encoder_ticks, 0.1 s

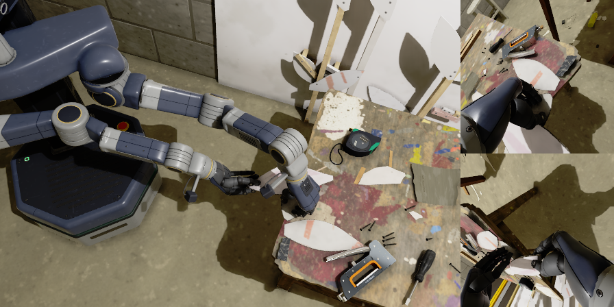R joints -74 83 88 21 -71 -30 157, 452 489 22, 42 91 4, 9 0 -100, 0, tips 14 42 124, 21 54 125, 4 54 126, -12 46 120, -27 50 110. L joints 56 78 -45 51 46 -92 8, 548 550 21, -22 -12 -97, -85 -46 25, 23, tips 15 -27 124, 21 -65 125, 4 -67 125, -12 -67 121, -27 -69 110. Torso joints 22. Camera 820 247 928, -47 21 -86, 41 91 0
1208,2996,3052,2286,1235,1705,3832,0,14,42,124,21,54,125,4,54,126,-12,46,120,-27,50,110,2688,2941,1533,2625,2573,1006,2140,23,15,-27,124,21,-65,125,4,-67,125,-12,-67,121,-27,-69,110,22

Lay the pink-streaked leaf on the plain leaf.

1232,2984,3023,2233,1196,1707,3913,0,14,65,113,20,41,120,5,45,120,-12,46,120,-27,51,110,2687,2940,1531,2621,2573,1004,2138,25,15,-28,125,22,-68,126,5,-66,125,-12,-67,121,-27,-68,109,21
